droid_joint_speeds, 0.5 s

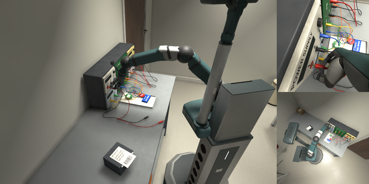R joints -66 41 68 50 121, 332 652 177, -24 72 -65, 55 -45 -70, 2, tips 18 34 107, 19 56 108, 6 45 62. Torso joints 620. Base. Camera -669 672 857, 80 -17 -58, -20 -98 0

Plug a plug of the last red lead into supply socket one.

[0.00, 0.00, 0.00, 0.00, 0.00, 1.00, -0.001, -0.002, 0.002, 0.000, 0.002, 0.002, 0.000, 0.000, 0.000, 0.000, 0.000, 0.000, 0.000]
